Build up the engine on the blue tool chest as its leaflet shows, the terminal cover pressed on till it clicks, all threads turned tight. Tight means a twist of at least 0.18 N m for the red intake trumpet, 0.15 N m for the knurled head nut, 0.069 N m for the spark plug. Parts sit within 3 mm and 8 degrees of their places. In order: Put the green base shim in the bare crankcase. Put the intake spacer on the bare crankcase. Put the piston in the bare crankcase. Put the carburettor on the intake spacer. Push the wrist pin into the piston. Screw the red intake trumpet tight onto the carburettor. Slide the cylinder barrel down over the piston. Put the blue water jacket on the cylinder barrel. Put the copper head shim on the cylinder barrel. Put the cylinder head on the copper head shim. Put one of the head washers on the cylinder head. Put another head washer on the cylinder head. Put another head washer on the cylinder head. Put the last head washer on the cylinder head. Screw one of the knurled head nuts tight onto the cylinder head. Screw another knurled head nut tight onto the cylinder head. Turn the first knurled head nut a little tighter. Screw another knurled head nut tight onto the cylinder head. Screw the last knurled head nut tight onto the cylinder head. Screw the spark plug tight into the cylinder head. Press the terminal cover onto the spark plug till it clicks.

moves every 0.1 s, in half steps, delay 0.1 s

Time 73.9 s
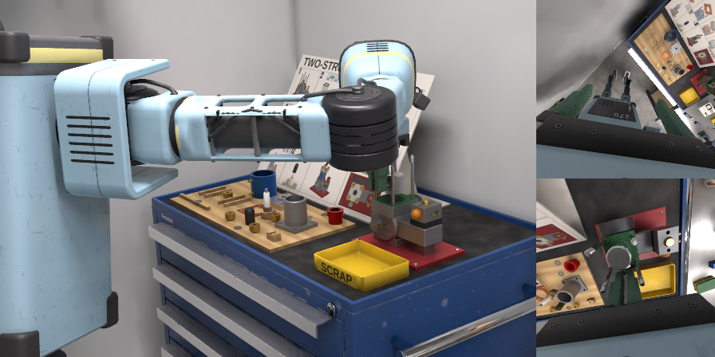C517 R542612591500600500555500416007e527566516 L426524648499600500592501462110e357495626

hold
R500500500500500500510
R500500500500500500507
hold
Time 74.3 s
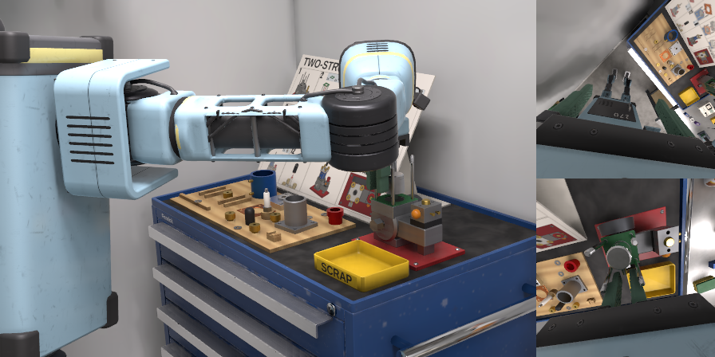C517 R542612591500600500555500416017e527566516 L425524648499600500592501462110e357495626

hold
hold
hold
hold
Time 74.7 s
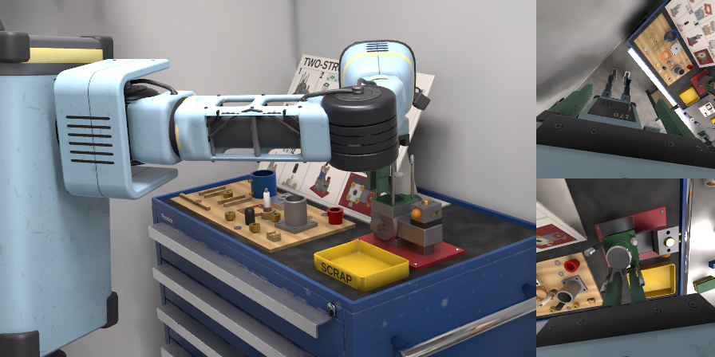C517 R542612591500600500555500417014e527566516 L425524648499600500592501462110e357495626

R500486500
R500470500
R500456500
R500450500500502500503
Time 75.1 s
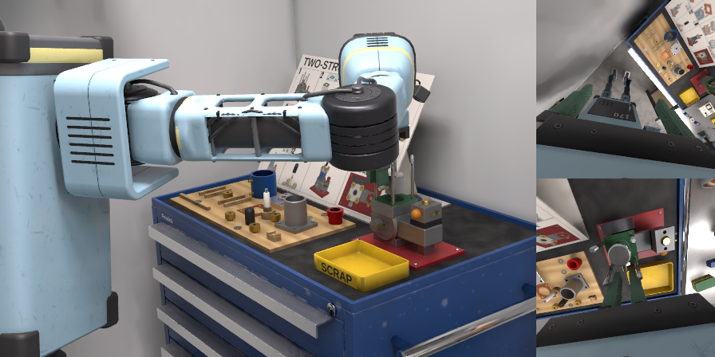C517 R542608591500600500555500417014e527566516 L425524648499600500592501462110e357495626

R501448502500510500500
R504450503500520500512
R507466505498542501500
R512484510500564500511
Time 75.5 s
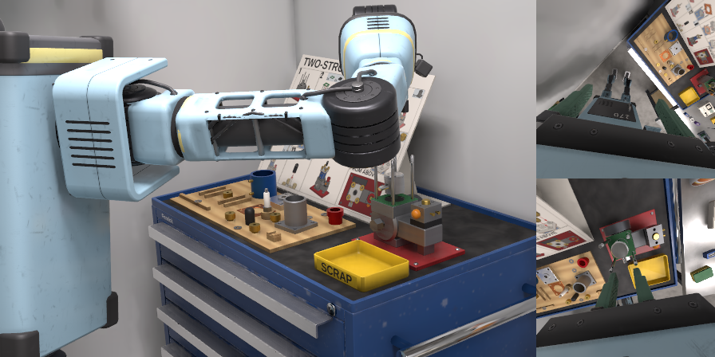C517 R543597591500600501545500411028e528565519 L425524648499600500592501462110e357495626

R513496509500574500500
R513500509500574500511
R513500509500574500500
R513500509500576500511
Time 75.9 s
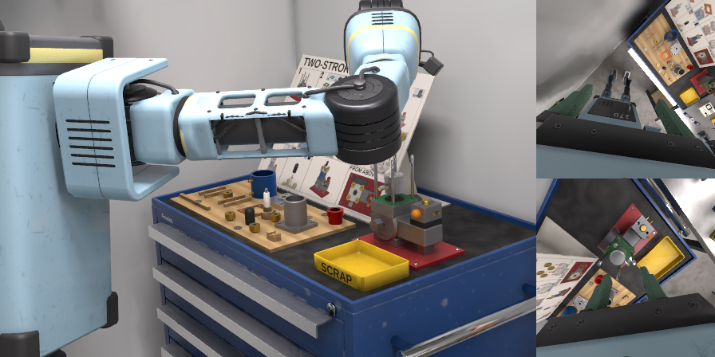C517 R545596593500600500492500400050e529564522 L426524648499600500592501462110e357495626

R513500509500576500500
R513500509500574500511
R513500507500574500500
R513504507500570500503
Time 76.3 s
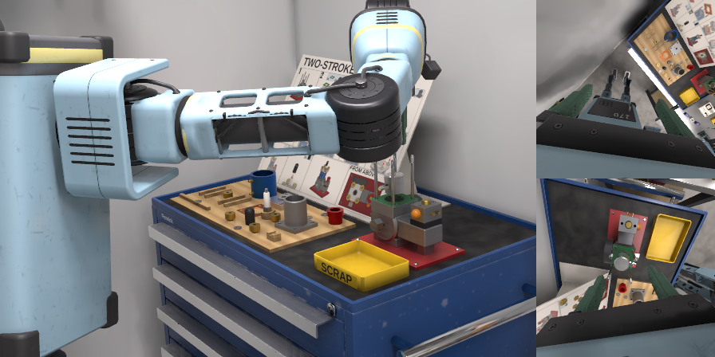C517 R548595595500600500439500420072e530565524 L425524648499600500592501462110e357495626

R510520506500552500500
R504534504500530500500
R501540502
R500536500500504500500
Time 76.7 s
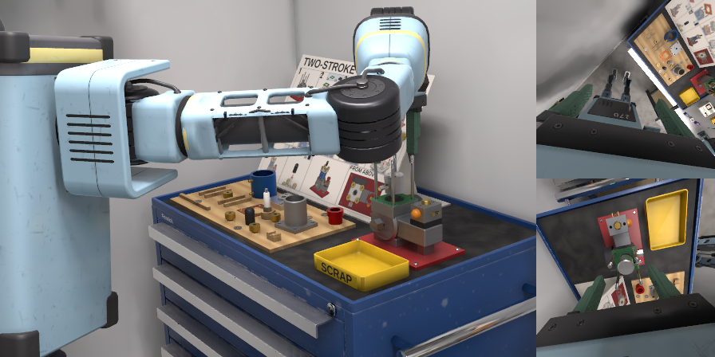C517 R550600596500600500417500445075e530565525 L425524648499600500592501462110e357495626

R499522498
hold
hold
hold
hold
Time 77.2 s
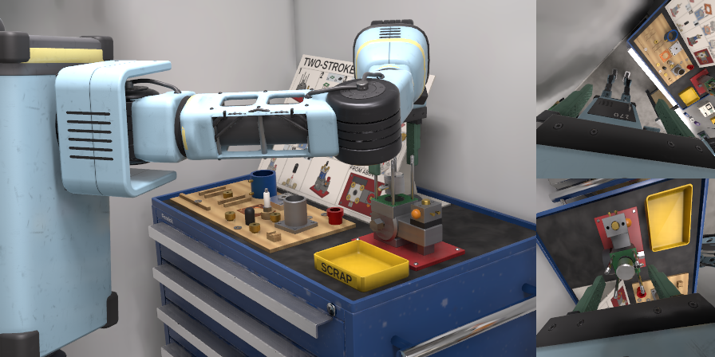C517 R550604596500600500416500445075e530566524 L425524648499600500592501462110e357495626

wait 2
R502514499502498499500
R502526499
R501532497
R502530499
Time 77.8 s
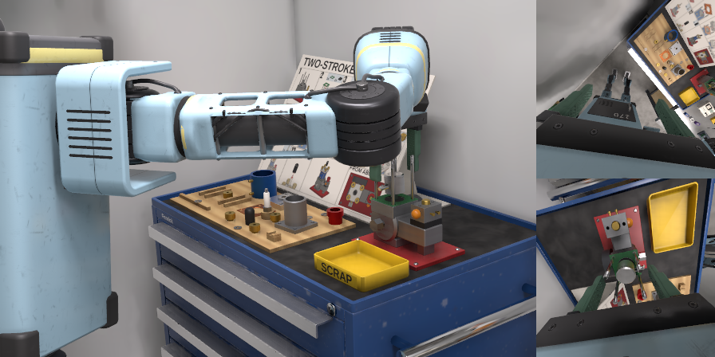C517 R550608596500600501417501445075e529566523 L425524648499600500592501462110e357495626

R500524500
R500518500
R500510500
hold
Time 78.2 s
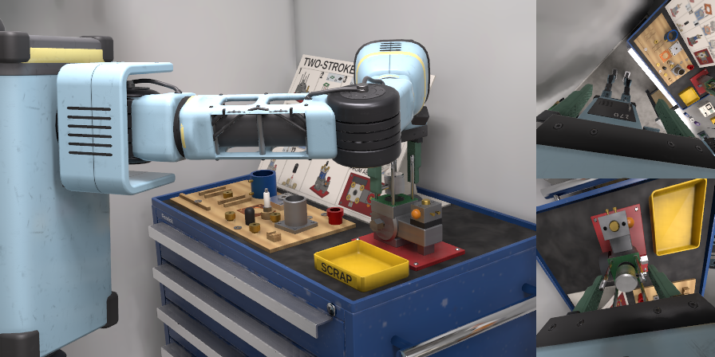C517 R550613596500600501417500445075e529567522 L425524648499600500592501462110e357495626

R500500500
R500500500500500500460
R500500500500500500460
R500500500500500500460
R500500500500500500465
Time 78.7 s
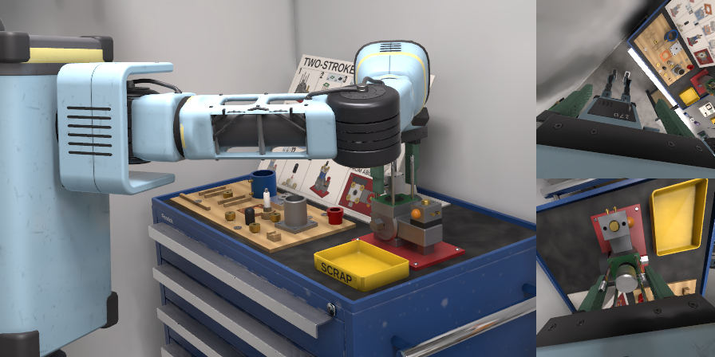C517 R550613596500600501417501445057e529567522 L425524648499600500592501462110e357495626

hold
hold
hold
hold
R500500500506500504500
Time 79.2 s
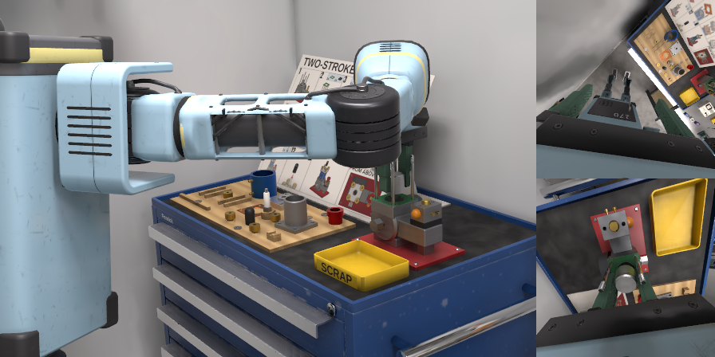C517 R550613596500600501417500445034e529567522 L425524648499600500592501462110e357495626

R501498502512500505500
R502498499509500504500
R501498502503500501510
R501500502500500500509
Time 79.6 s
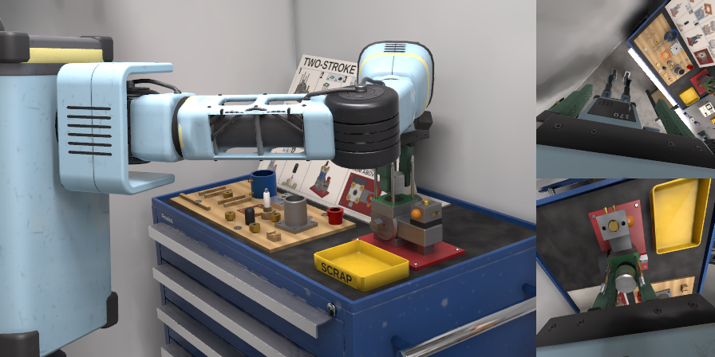C517 R550613596497600506417501445034e529566520 L425524647499600500592501462110e357495626

hold
hold
hold
hold
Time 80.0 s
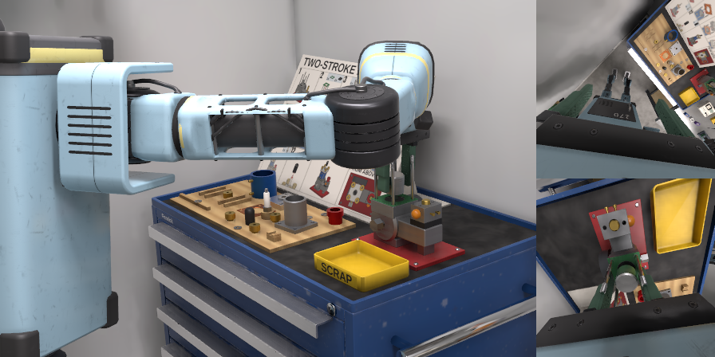C517 R550613596497600506417501445042e529566520 L425524648499600500592501462110e357495626

hold
hold
R499480498
R499456498
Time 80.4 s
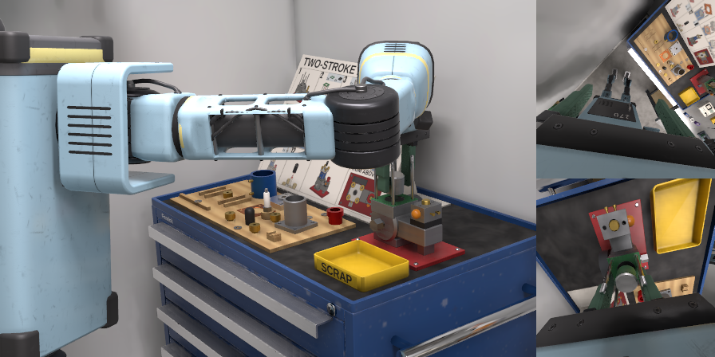C517 R550613596497600506417501445042e529566520 L425524648499600500592501462110e357495626

R498430501500498500500
R495416507500494500500
R483426520499482498500
R469450536497466499500
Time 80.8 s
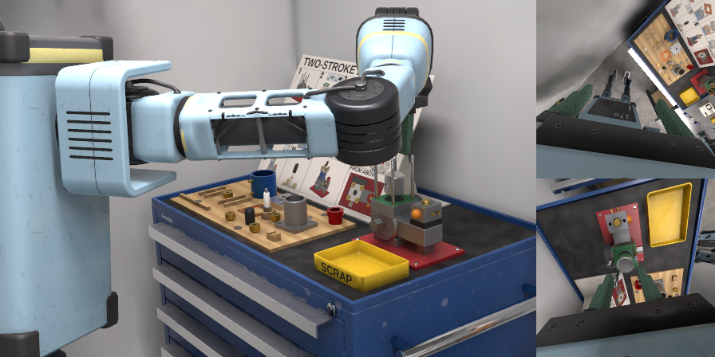C517 R549597597497600506419501442042e529565522 L425524647499600500592501462110e357495626

R451480554496446497500
R441504566498432496500
R440530567498424496500
R445546559498424496500e504506547
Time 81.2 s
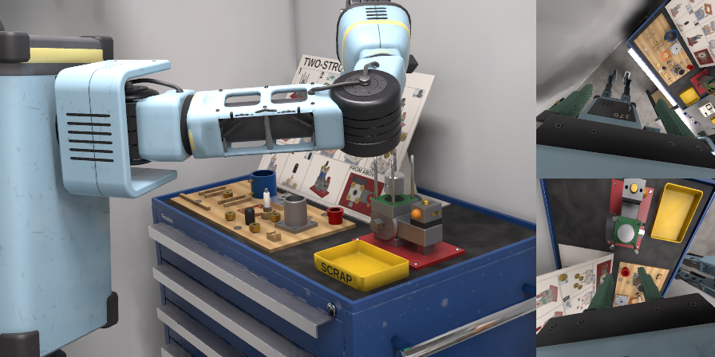C517 R538594609497600503451502413042e531565534 L425524648499600500592501462110e357495626

R455566548498424496500e502510535
R464578540500424496500e501516529
R472580532498432496500
R477566525499444498500
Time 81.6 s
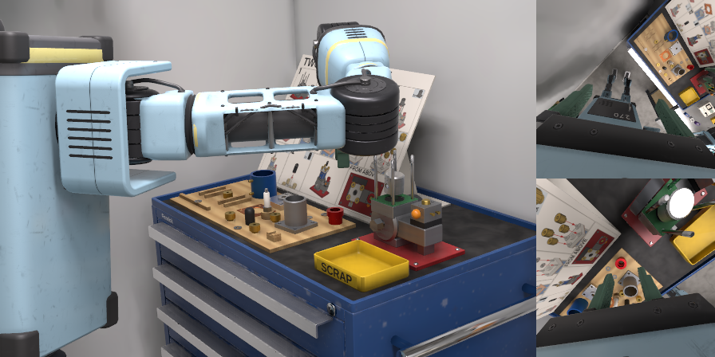C517 R529609619500600501506501400042e532568543 L425524648499600500592501462110e357495626

R484548517501462497500
R491534509501478497500
R496526504500490500500
R499524503
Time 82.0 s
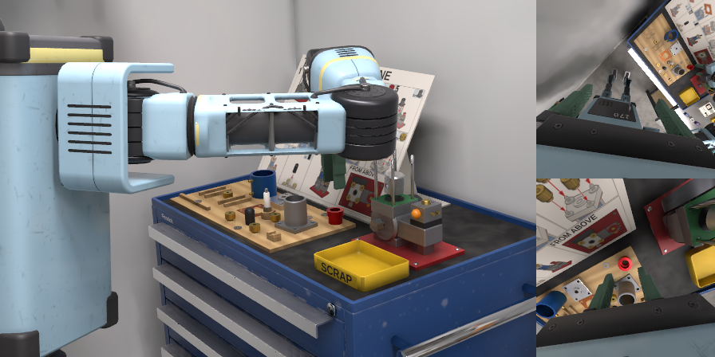C517 R526619622501600500531500405042e532571546 L425524647499600500592501462110e357495626

R500514500500500500500
hold
hold
hold
hold
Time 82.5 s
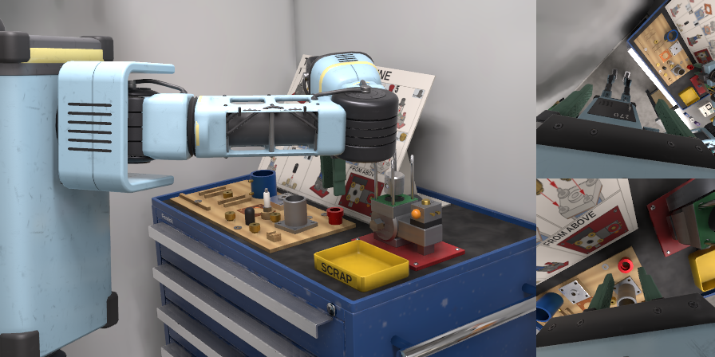C517 R526621623501600500532500405042e532572546 L425524648499600500592501462110e357495626

hold
R503520501
R503542501
R503552501499500503500
R501548502
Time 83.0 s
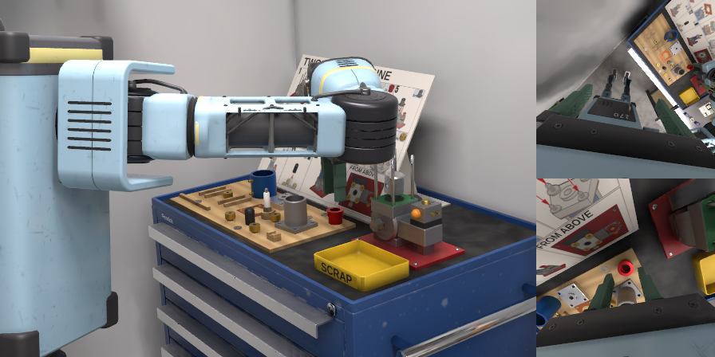C517 R526626623501600500531500405042e532573546 L425524648499600500592501462110e357495626

R500536500
R499522498
R500510500
hold
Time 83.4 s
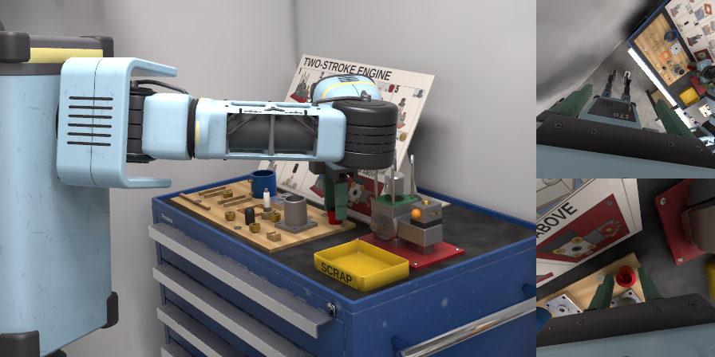C517 R526634623500600500531500405042e531576546 L425524648499600500592501462110e357495626

hold
R500500500500500500477
hold
hold
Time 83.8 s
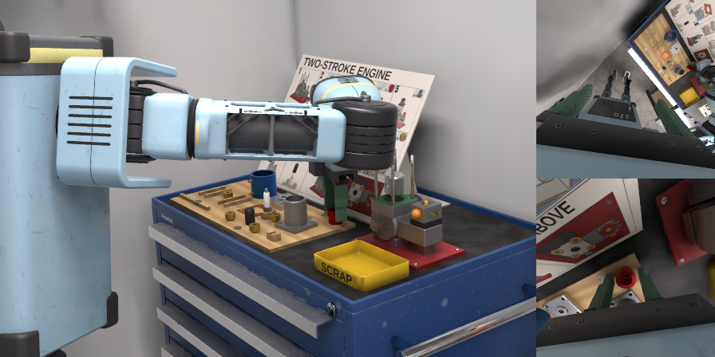C517 R526634623500600500531500405036e531576546 L425524648499600500592501462110e357495626

hold
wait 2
R500478500
R500454500
R502428499
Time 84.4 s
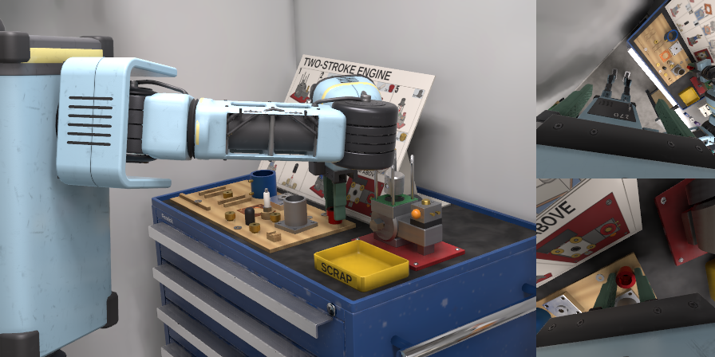C517 R526632623500600500531500405031e531575546 L426524648499600500592501462110e357495626

R504410496500498500500
R512400485500494500500
R520402474500490500500
R530406462500486500500e501468475
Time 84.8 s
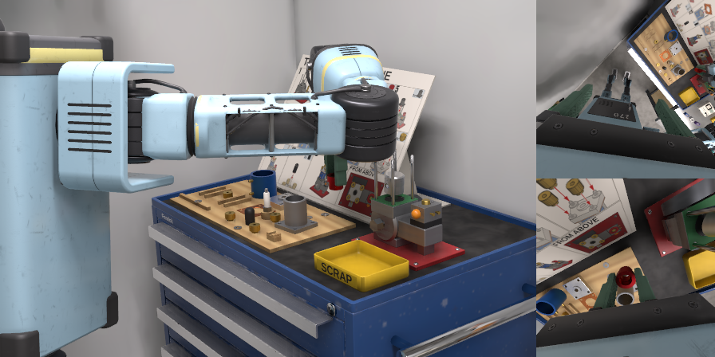C517 R528614621500600501533501406031e532571545 L425524648499600500592501462110e357495626

R538416451500482500500
R550432439500482500500
R558450428498480501500
R563472421497480499500
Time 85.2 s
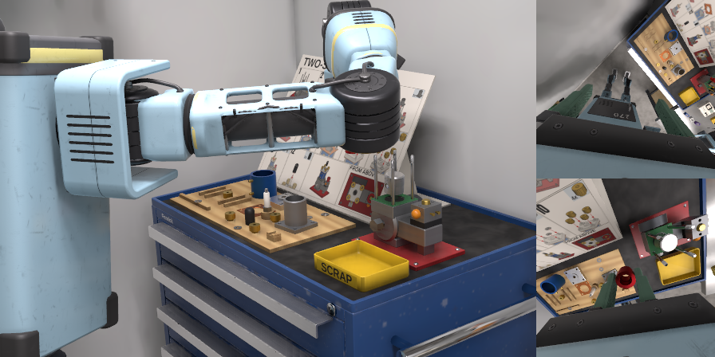C517 R536596611500600501545501411031e532565537 L425524648499600500592501462110e357495626

R567488419499482498500
R567498416500482500500
R566500417500482500500
R559510425499484498500
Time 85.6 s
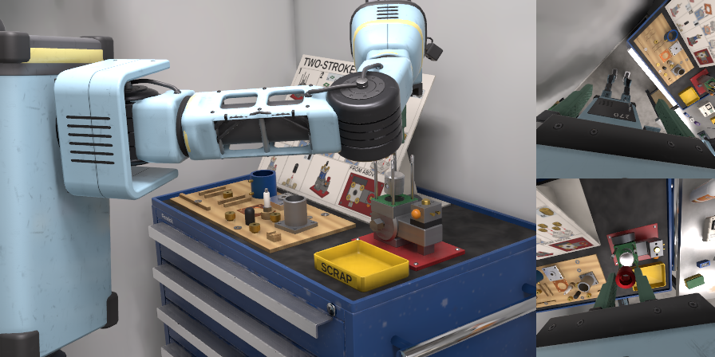C517 R550592593499600501557501418031e530565524 L425524648499600500592501462110e357495626

R547528438499486498500
R529552460500492500500
R515568481
R504562496
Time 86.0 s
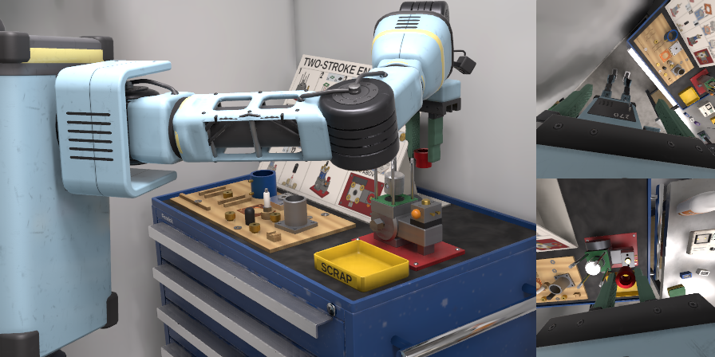C517 R560598580500600501565501424031e527565514 L425524647499600500592501462110e357495626

R500544500
R500522500
R500506500
hold
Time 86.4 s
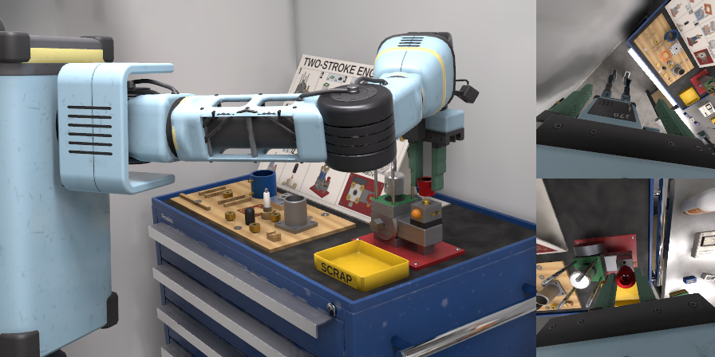C517 R561608580500600501565501424031e526565512 L425524648499600500592501462110e357495626

hold
R500500500500498500500
hold
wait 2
R498504501
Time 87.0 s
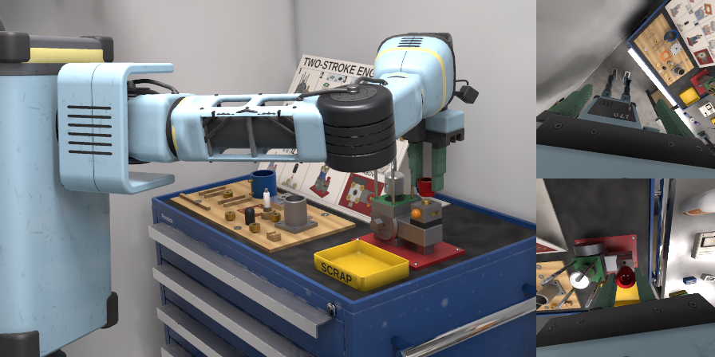C517 R561608580500600501566501425031e526565512 L425524648499600500592501462110e357495626

R498508501
R497508499
R497508499499502498500
R498508501
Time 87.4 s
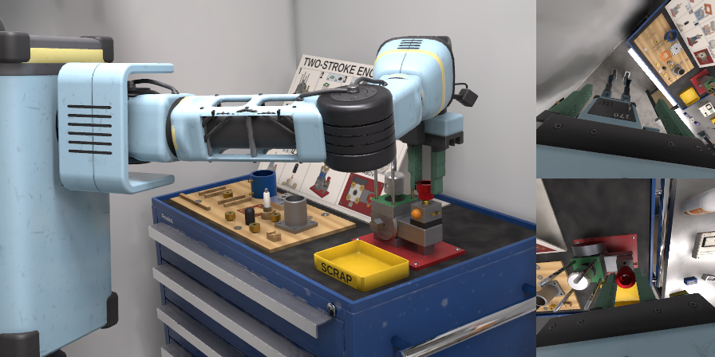C517 R560610580500600501565501424031e526565512 L426524648499600500592501462110e357495626

R500506500500500500500
R500504500
R500504500
hold
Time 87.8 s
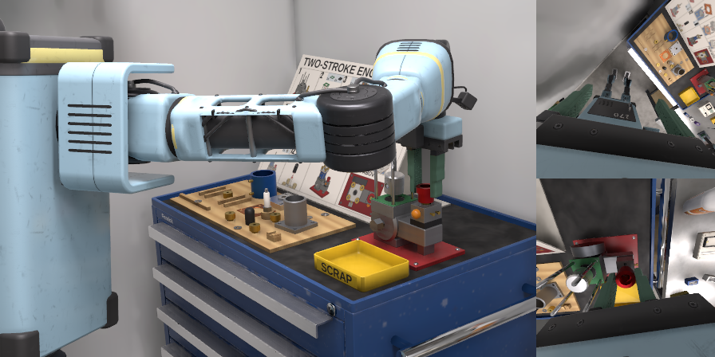C517 R560611580500600501565500424031e526565511 L426524648499600500592501462110e357495626

hold
R500504500500546500500
R500504500500592500500
R500504500500610500500
R500504500501612502500
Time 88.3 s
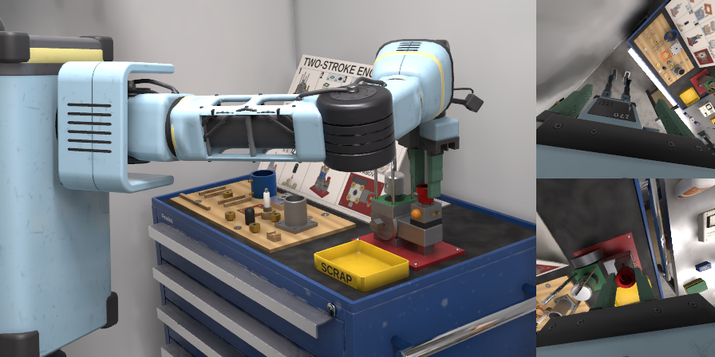C517 R560611580501600501537500407031e526565511 L425524648499600500592501462110e357495626

R500504500501612502500
R500504500500612500500
R500504500500612500500
R500504500501612502500e501506497
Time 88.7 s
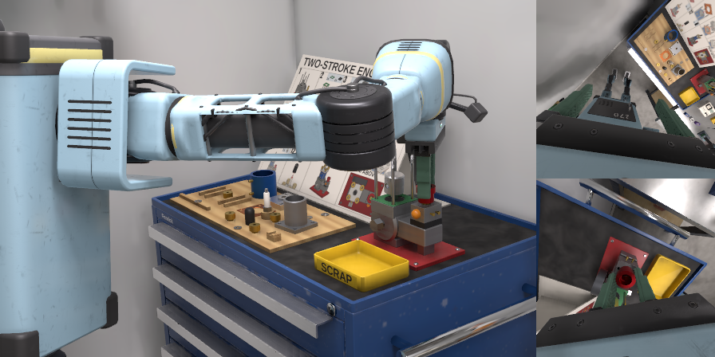C517 R560611580501600500456501410031e526564512 L425524648499600500592501462110e357495626

R500504500501612502500
R500504500500614500500
R500504500500612500500
R500504500500612500500
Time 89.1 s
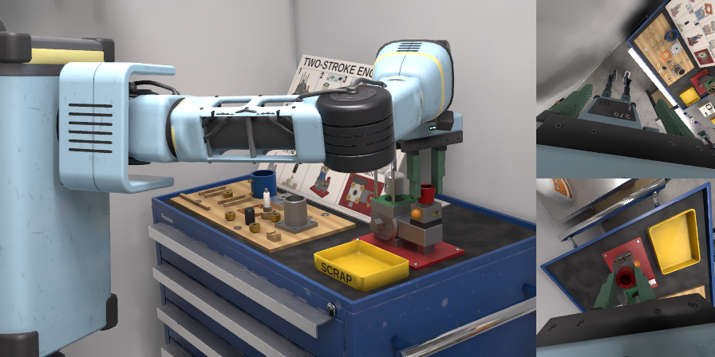C517 R560611580500600500404500472031e526565511 L425524648499600500592501462110e357495626

R500504500500612500500
R500504500500614500500
R500504500501612502500
R500504500501612502500
